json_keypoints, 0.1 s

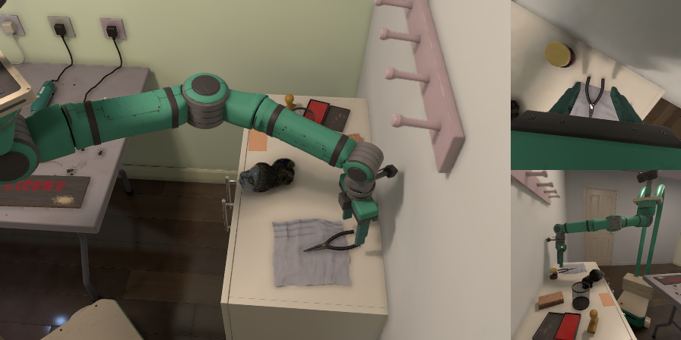R 674 -464 66, 6 -3 -100, -42 -91 0, 73. Camera 24 -846 1160, 41 49 -77, 76 -65 -1
{"arm": {"points": [666.5, -460.9, 185.8, 693.6, -421.9, 66.1, 654.4, -506.4, 65.9]}}

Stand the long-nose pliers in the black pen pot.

{"arm": {"points": [664.9, -459.7, 153.6, 692.1, -420.7, 34.0, 652.9, -505.2, 33.8]}}
